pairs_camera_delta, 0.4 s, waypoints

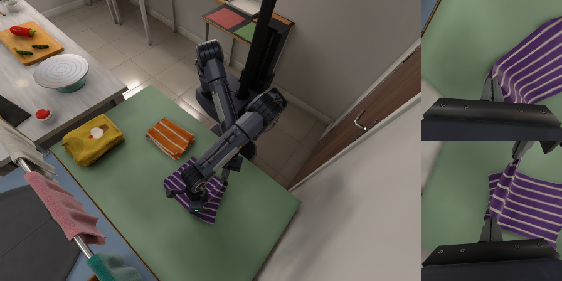R 61 164 883, -12 82 57, -96 -24 15, 2. L -54 269 807, -1 67 75, -6 -74 66, 2. Base. Camera 1747, 7 -51 -86

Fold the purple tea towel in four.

R: position x=-32 y=-38 z=+1 rotation rx=-7.0 ry=+2.0 rz=-0.7 grip=-1 | L: position x=-35 y=-37 z=+1 rotation rx=-5.7 ry=+4.3 rz=-2.9 grip=-2 | base forward=+0 left=+0 turn_left=+0.0
